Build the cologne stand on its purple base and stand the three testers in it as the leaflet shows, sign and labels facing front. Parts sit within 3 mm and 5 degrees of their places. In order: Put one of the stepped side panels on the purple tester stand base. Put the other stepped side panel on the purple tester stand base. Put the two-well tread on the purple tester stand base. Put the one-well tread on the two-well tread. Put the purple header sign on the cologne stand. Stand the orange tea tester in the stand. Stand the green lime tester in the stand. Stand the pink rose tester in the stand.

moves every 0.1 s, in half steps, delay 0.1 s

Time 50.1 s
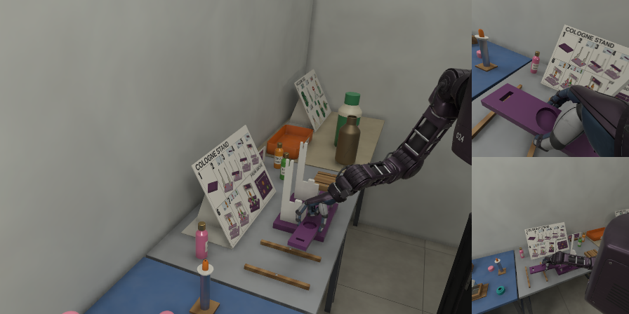C525 R565670514483593467412500547052t513508604i520572605m505572605r492534548l482533544e648635560

R528456606
R526466610501498497500e535434602
R521476613499496498500r499501499l500501500e533424598
R513488615500494500500e531418591
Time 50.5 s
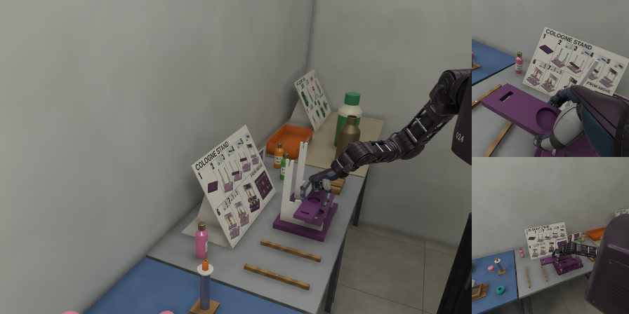C525 R570662533484593467411501546052t513508604i520572605m505572605r492535548l482534543e654627575

R505500617502494499500e524416578
R498512609502494499500e512424562
R492520595500494500500e504440544
R489524569e495464524
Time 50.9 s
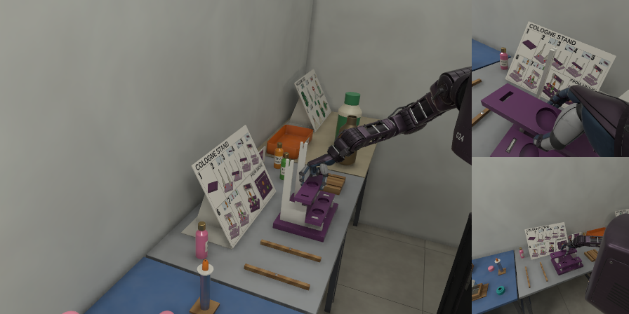C525 R571663559486593466409501542052t513508604i520572605m505572605r491536547l481535543e659608593

R487526537
R489522513
R494514501
hold
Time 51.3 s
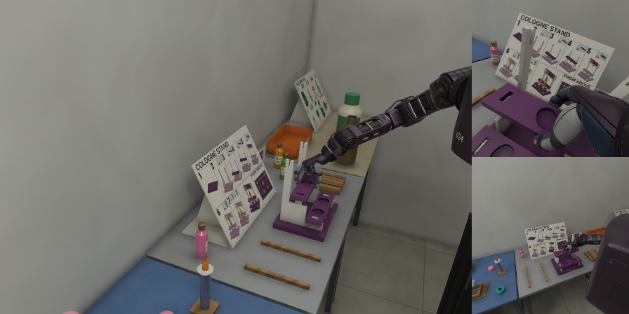C525 R569667566486593466409501540052t513508604i520572605m505572605r491536547l481535543e658607594

hold
hold
R501500497
R499504498
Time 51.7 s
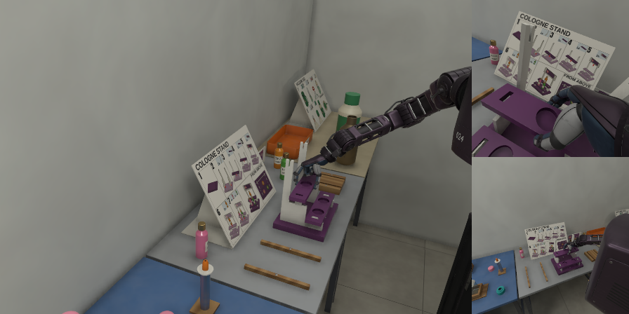C525 R569668566486593466409501541052t513508604i520572605m505572605r491536547l481535543e658608593

R500506500498498501500
R502508499t500511500i500494500
R502508499
R502508499
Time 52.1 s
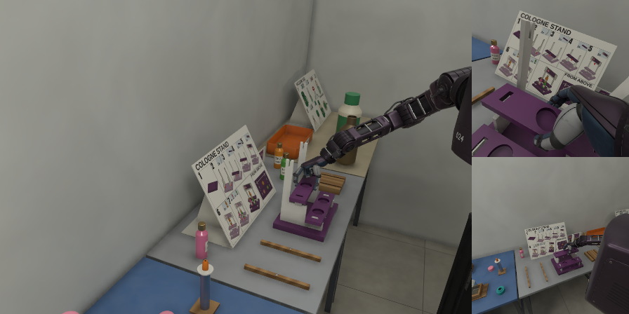C525 R569670567486593465408501540052t512508605i520572605m505572605r491536547l481535543e658608593

R499506498
R499506498
R499508498
R501508497
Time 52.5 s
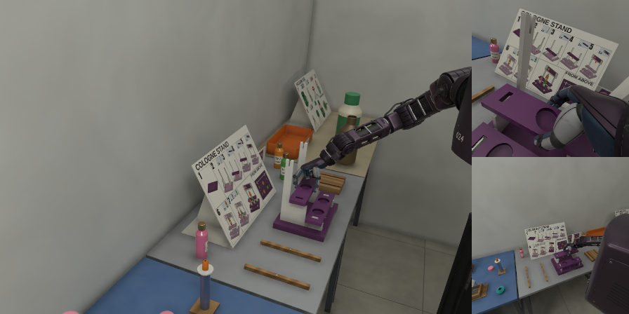C525 R569672567486593465408501540052t512508605i520572605m505572605r491536547l481535543e658609592

R501508497
R502510499
R502510499
R501508497
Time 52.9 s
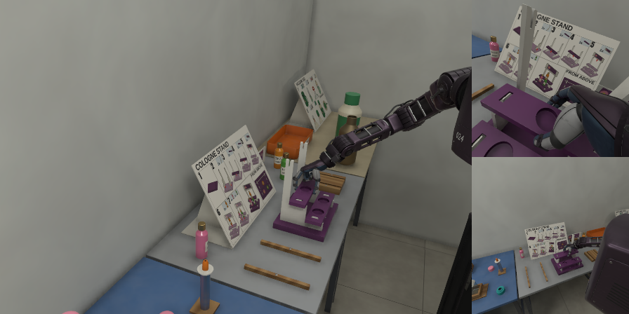C525 R569674567486593465408501540052t512508605i520572605m505572605r491536547l481535543e658610592

R501506497
hold
R502504499500500500500
hold
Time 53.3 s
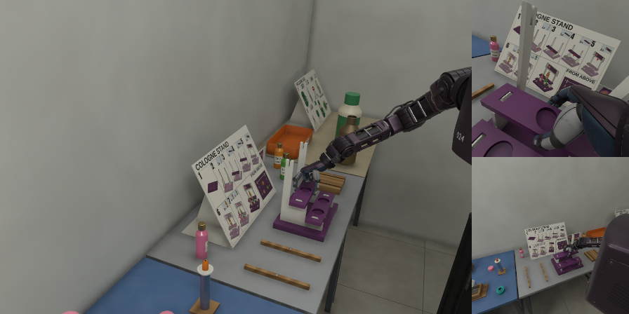C525 R569674567486593465408501540052t513508605i520572605m506572605r491536547l481535543e658611591

hold
R501504497t500509499i500496500m500496500
R501502497t500503500i500499500m500499500
Rt500499500i500501500m500501500
Rt500497500i500503500m500503500
Rt500495500i500505500m500505500
Rt500490500i500509500m500509500r500499504l500499503
